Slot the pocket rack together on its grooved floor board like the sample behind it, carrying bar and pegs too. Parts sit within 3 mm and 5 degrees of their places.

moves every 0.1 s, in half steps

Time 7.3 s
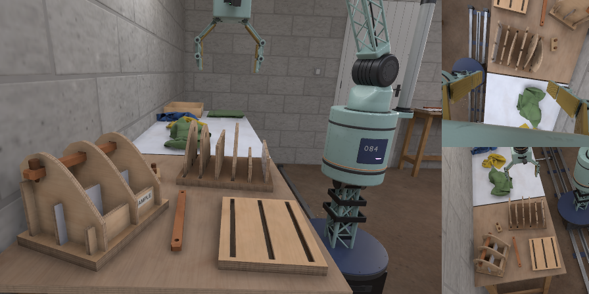C517 R505501483500600500400500496176e596353523

R500500500500500500460
R506506492500502500460
R516518482500502500460
R528534466500504500460
R537546450500506500460
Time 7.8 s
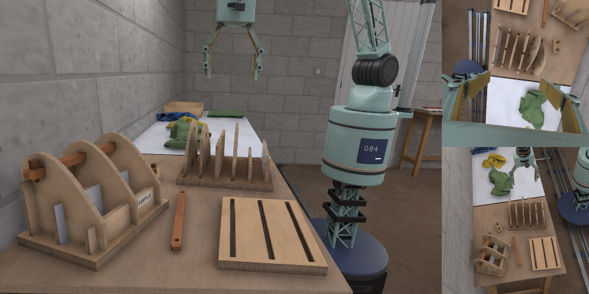C517 R509506477500600500400500499134e596354521

R547554440500508500460
R550558435500510500460
R551558438498508499460
R547556440497508500460
R540550450497508500460
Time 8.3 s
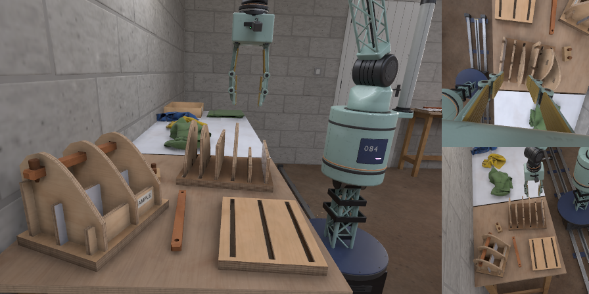C517 R522521461499600501400499507062e596357509

R533544459498506499460
R519536474498502499466
R512526487
R506518495
R500514497
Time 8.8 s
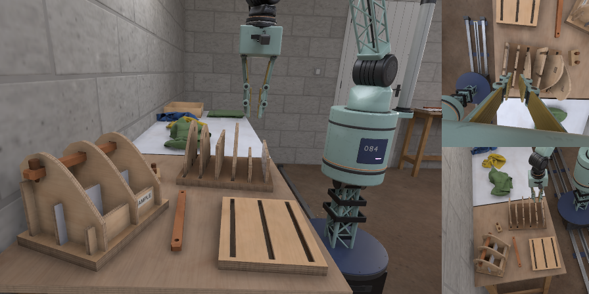C517 R526529456500600501400500509021e595360503

R500510500498502499500
R499504502
hold
R500500500
hold
hold
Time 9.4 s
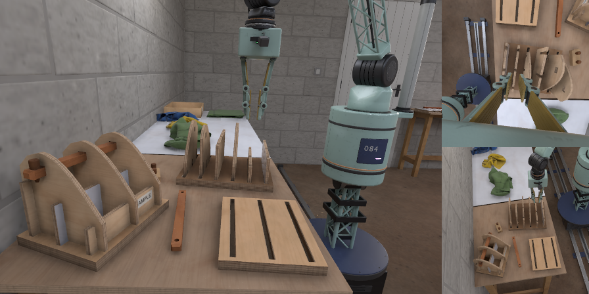C517 R526530456500600500400500510021e594361503

R500522500
R500546500
R498576499
R500590500
R500602500
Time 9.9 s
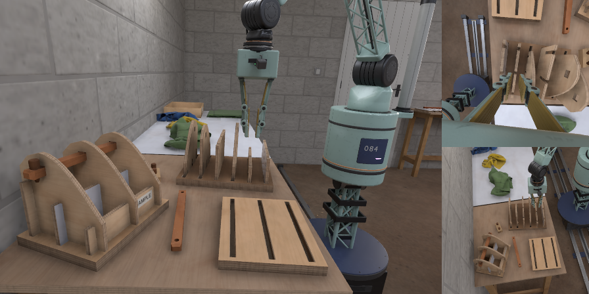C517 R526548456501600501400501510021e586368498

R500602500
R501594498499498502500
R500586500
R502566501499500502500
R502544501
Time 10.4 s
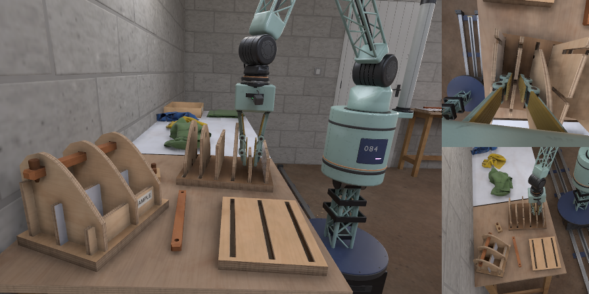C517 R526570456501600501400501509021e574382489

R500518500
R500504500
hold
hold
R500500500500500500479
hold
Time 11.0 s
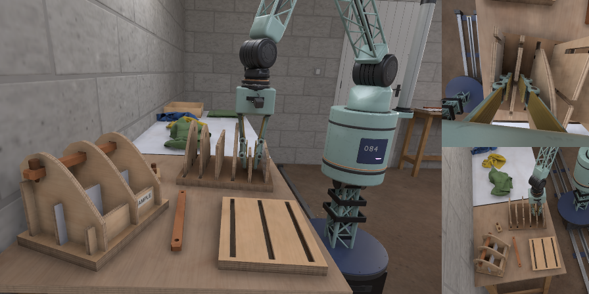C517 R526571456500600500400500509021e573384488

hold
hold
hold
hold
R500496500
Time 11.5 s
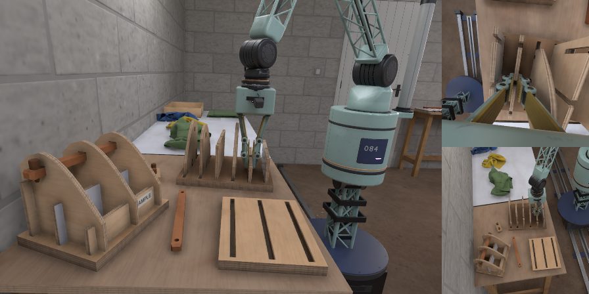C517 R526571456500600500400500509008e573384488

R500480500
R500456500
R500426500
R500404500
R498394499
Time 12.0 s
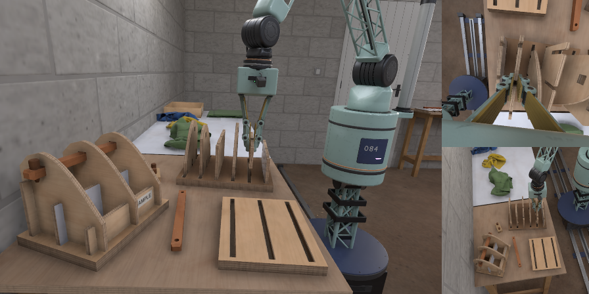C517 R526554456499600500400499509008e581374494

R500396493
R509416464
R516444432501498498500
R520480405504498498500
R523504395
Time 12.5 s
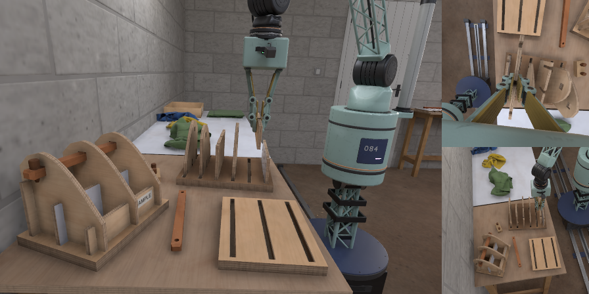C517 R530538440500600502400500509008e592367493

R524514391500496500500
R524514391497496500500
R525514392497498500500
R525516392498498499500
R527516390
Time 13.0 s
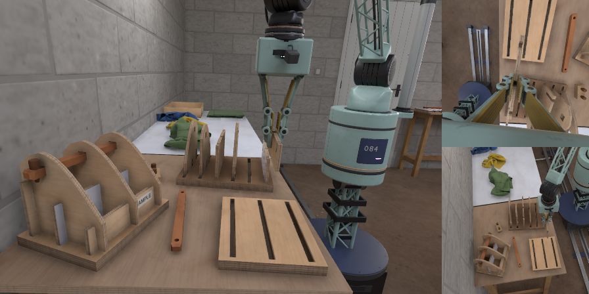C517 R536541411501600504400500506008e594377474

R524520391497498500500
R523532395497496500500
R522542399
R520550405496498499500
R520552413496498499500
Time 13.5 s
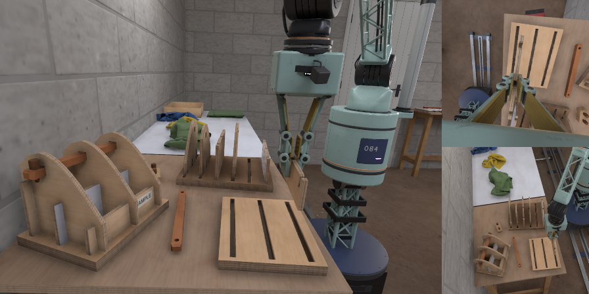C517 R542551385501600505400501504008e595391456

R516552428
R513546442497498500500
R508536466
R503528482
R501520496
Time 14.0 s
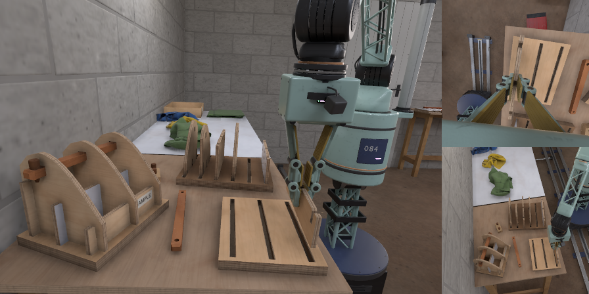C517 R544561374501600505400501503008e595402446

R501514498
R500510500
R500506500
R500504500
hold
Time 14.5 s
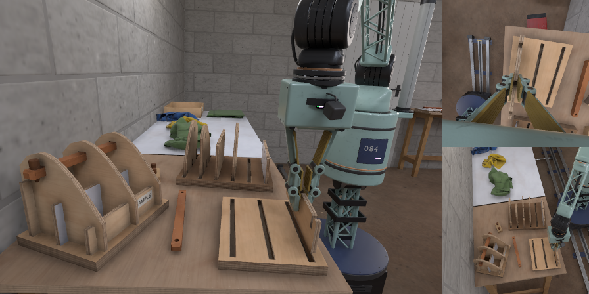C517 R544563374501600504400501503008e595403445

hold
hold
R500508500
R498516499
R498518499
R500512500
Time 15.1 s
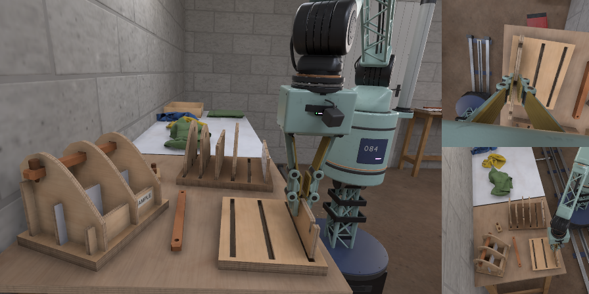C517 R544566374501600504400501503008e594405444

R500512500
R500512500
R500508497
R500502493
R501506496494500501500
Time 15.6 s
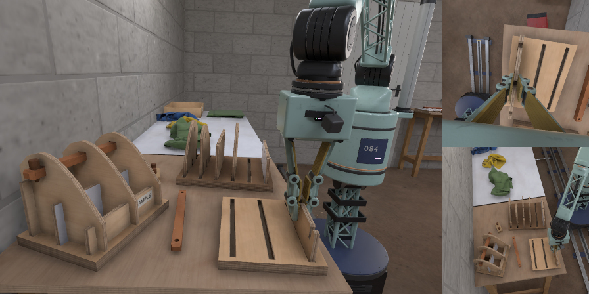C517 R544568373501600504400501503008e594407443

R502512501492500501500
R499514504493500500500
R499512502
R499510502
hold
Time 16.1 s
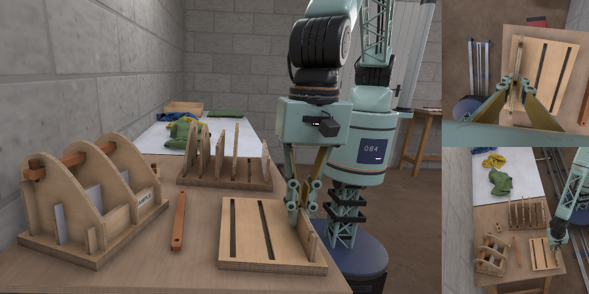C517 R544571373501600500400501503008e593407444

hold
R500502500500500500512
hold
hold
hold
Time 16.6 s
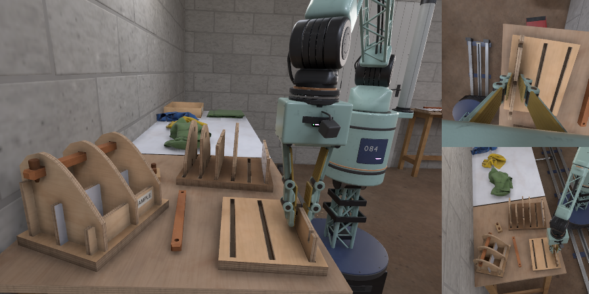C517 R544572373501600500400501503020e593407444

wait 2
R500488500
R500466500
R500438503
R501414506
R497412528
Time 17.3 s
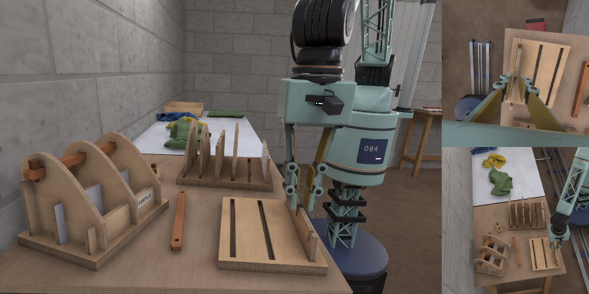C517 R544560374501600500400501503020e595399448

R495430564
R493460594501502498500
R492480608501504498500
R491492613503504500500
R493494614
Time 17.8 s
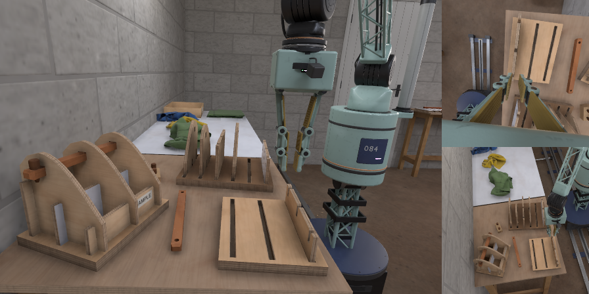C517 R542549398500600499400500505020e596383465

R493494614503502500500
R493494614
R493494614506502499500
R493494614506504499500
R491494613
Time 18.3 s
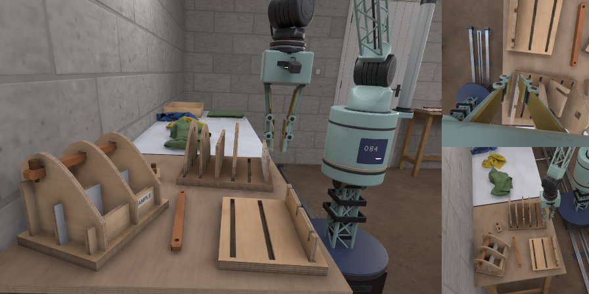C517 R540547428500600498400500507020e594371482

R492494611503502500500
R493496600
R494500582506502499500
R496508559506502499500
R498516536
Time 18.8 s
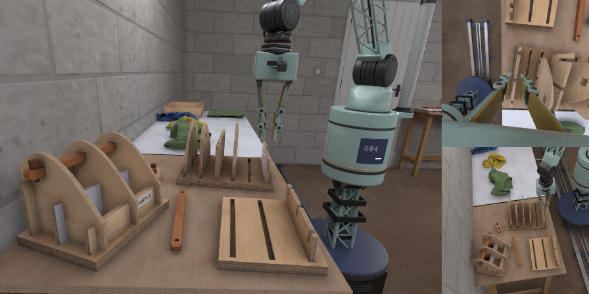C517 R539547452500600498400500509020e592365495

R500516517
R499516504
R499510502
R500506500
hold
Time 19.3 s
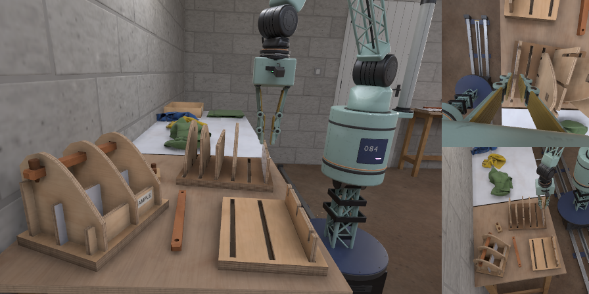C517 R539550455500600500400500509020e590367495

hold
hold
R500522500
R501546498
R500568497
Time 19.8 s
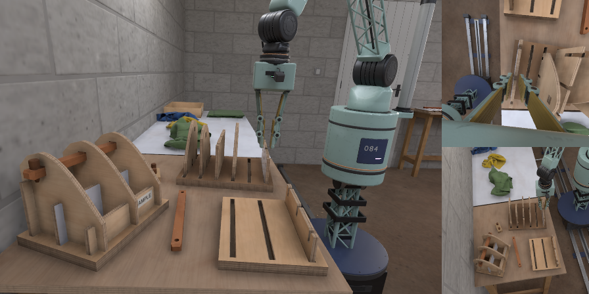C517 R539555454500600500400500509020e588370492

R500574500
R500564500
R500542500
R502518501
hold
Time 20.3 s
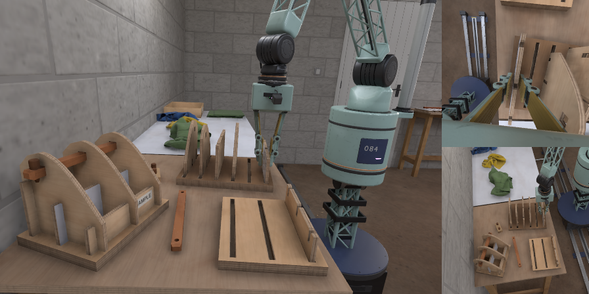C517 R539569454500600500400500509020e580378487

hold
hold
hold
R500500500500502500479
hold
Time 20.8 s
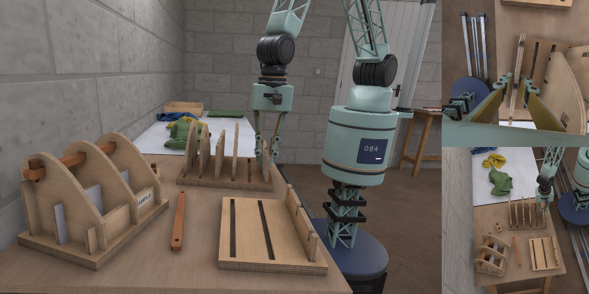C517 R539569454500600500400500510020e580378487

R500500500500500500500
hold
hold
hold
R500496500
R500480500
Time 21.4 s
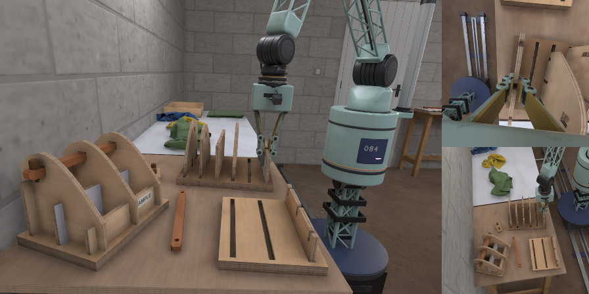C517 R539568454500600500400500509008e581378487

R499460494
R498442476
R493438452501498498500
R490458426
R484486404503498500500
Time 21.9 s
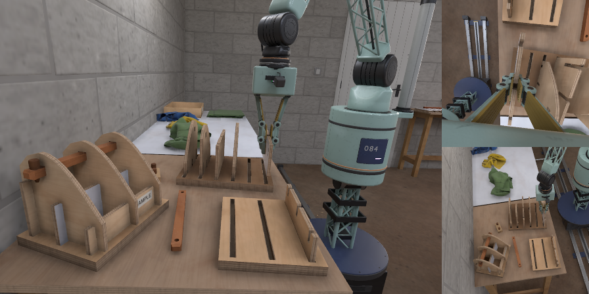C517 R537555445500600500400500509008e588373487

R484502394
R484500394499498502500
R485498396496496502500
R484500394
R484502394497498500500
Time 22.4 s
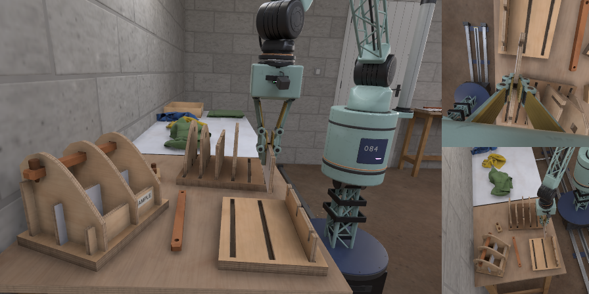C517 R533555417501600503400501506008e588383471

R484500394
R486500395499498502500
R485500396498496503500
R483502398
R486502405496498502500
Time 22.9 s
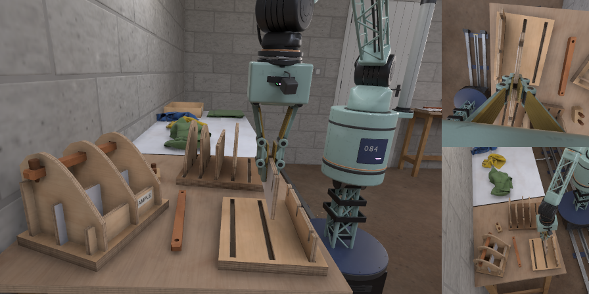C517 R529555389501600505400501504008e588397456

R490504420
R490508436497498500500
R493514460
R495518479
R498516493
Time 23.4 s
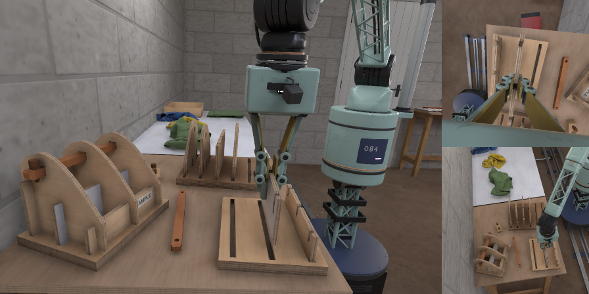C517 R527558374501600505400501503008e586408448

R500512500
R502510501
R500506500
R500504500
hold
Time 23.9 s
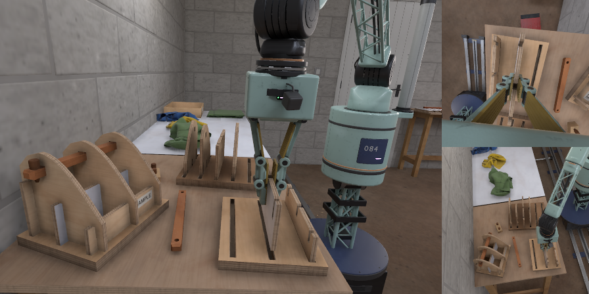C517 R527560374501600504400501503008e586409447

hold
R500500500
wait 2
R500506500
R499514502
R499518502
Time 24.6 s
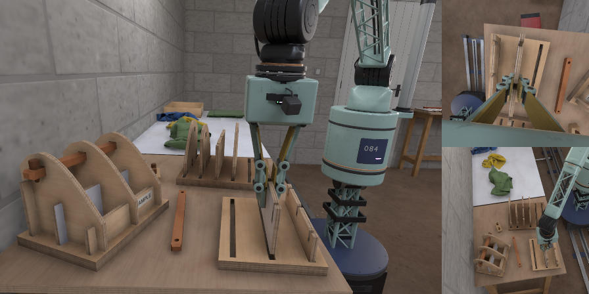C517 R527562374501600504400501503008e586410447

R500514500
R500510500
R498510499
R501506496
R500504493
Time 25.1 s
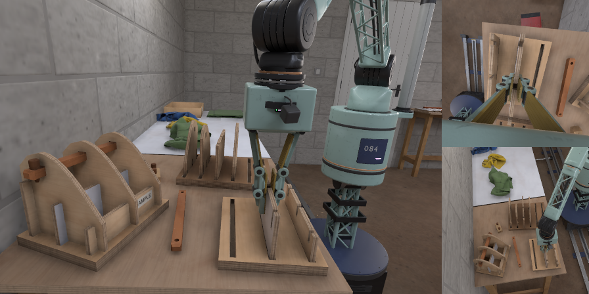C517 R527565373501600504400501503008e585412446

R500506497494500501500
R500512503492500501500
R499514504493500500500
R500512503
hold
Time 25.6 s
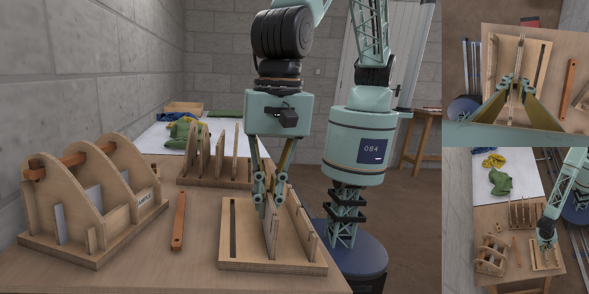C517 R527568374501600500400501503008e584411447

R500502500
hold
hold
R500502500500500500512
hold
hold
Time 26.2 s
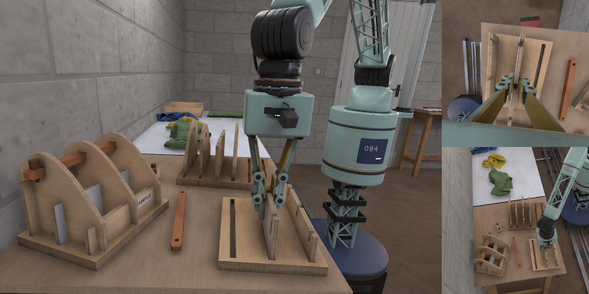C517 R527569374501600500400501503016e584412447

hold
R500496500
R500478500
R500454500
R500422500
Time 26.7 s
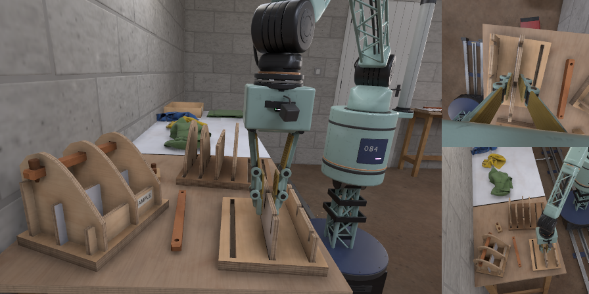C517 R527564374501600500400501503020e585409448

R499404504
R492400524
R485414551
R476442579501502498500
R472466599
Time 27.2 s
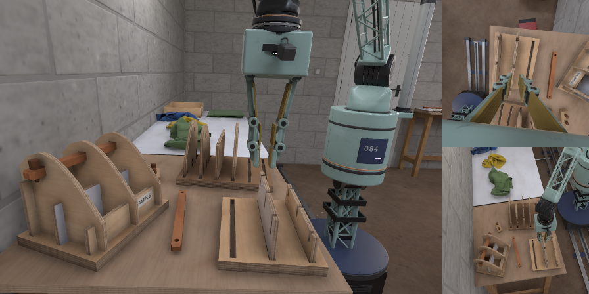C517 R524541384500600499400500503021e588393460

R467480605501502498500
R466480607503504500500
R467480608
R467480608503502500500
R466482609
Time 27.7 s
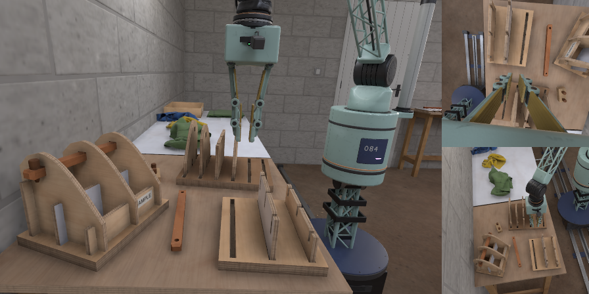C517 R515536412500600498400500506021e585381478

R467480608503502500500
R467480605
R467480608506504499500
R467482605
R468482601
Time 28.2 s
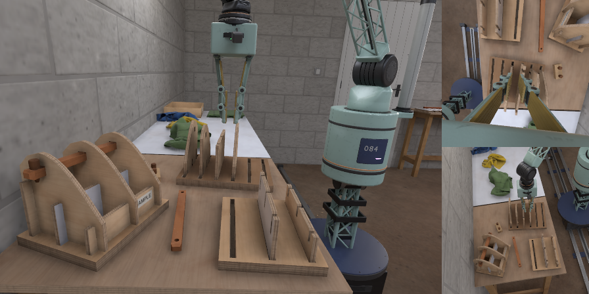C517 R507530441500600499400500508021e582372495

R473488587503502500500
R478494571
R487506545
R492514524
R497516508
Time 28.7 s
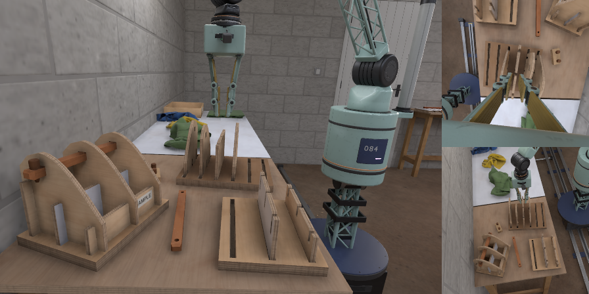C517 R502530457501600498400501509021e580370504

R498514503
R500508500
R500504500502500501500
hold
hold
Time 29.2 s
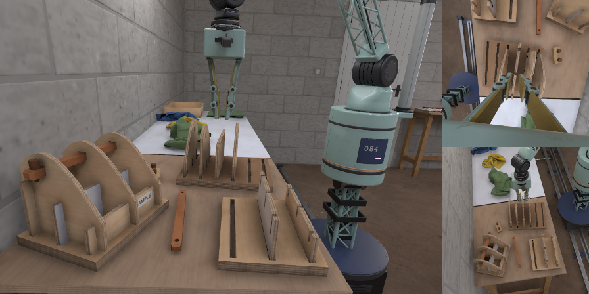C517 R501532458500600500400500509021e579371503

hold
R500524500
R497550500
R497580500
R500596500
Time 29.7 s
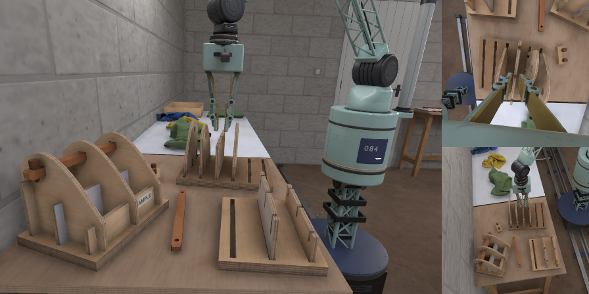C517 R501544458501600500400501509021e575375501

R500602500
R500594500
R502570501
R500546500
R500522500
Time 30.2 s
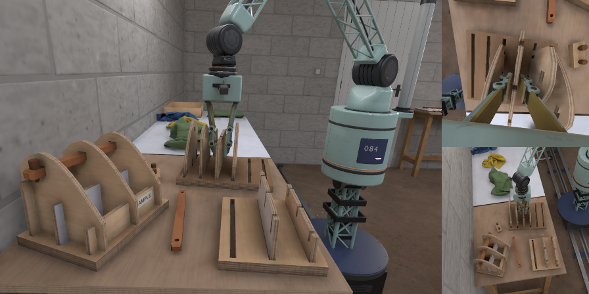C517 R501564458501600500400501509021e565387495

R500506500
hold
hold
R500500500500502500479
hold
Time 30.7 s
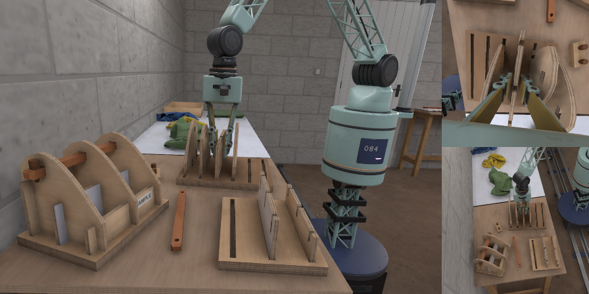C517 R501564458500600500400500510021e565387495

hold
hold
hold
hold
R500496500
R500480500
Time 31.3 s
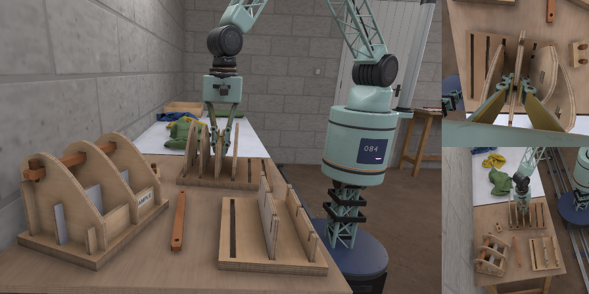C517 R501564458500600500400500510008e565387495

R500458500
R500430500
R501410498
R501400488500498500500
R503406472
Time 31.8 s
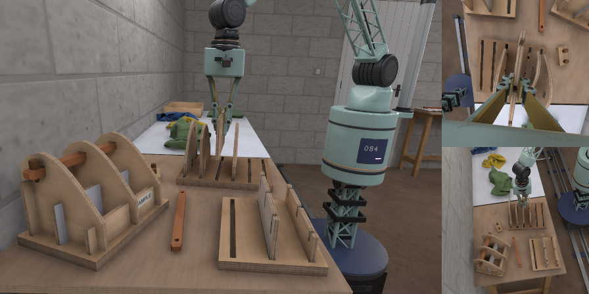C517 R501542456499600499400499509008e574377500

R506432442
R508458412503498500500
R509480394
R510486393503498500500
R511484394500496500500
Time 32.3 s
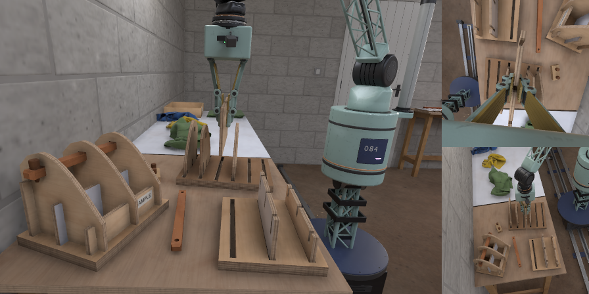C517 R504533432500600503400500508008e580378489

R511488394
R510498396497498500500
R509514397497498500500
R509530400
R510542403497498500500
